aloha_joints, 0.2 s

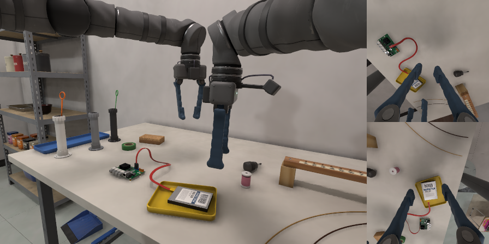R joints 82 20 -82 78 -134 113 88, 593 -63 139, -1 3 -100, -93 -38 0, 79. L joints 96 6 -107 32 -105 105 51, 720 135 190, -1 -2 -100, 87 -50 0, 34. Camera 216 -283 300, 73 65 -20, 66 -75 2
[1.680, 0.102, -1.865, 0.551, -1.836, 1.836, 0.892, 0.28, 1.430, 0.341, -1.428, 1.364, -2.347, 1.979, 1.542, 0.63]

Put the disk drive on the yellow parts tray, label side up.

done
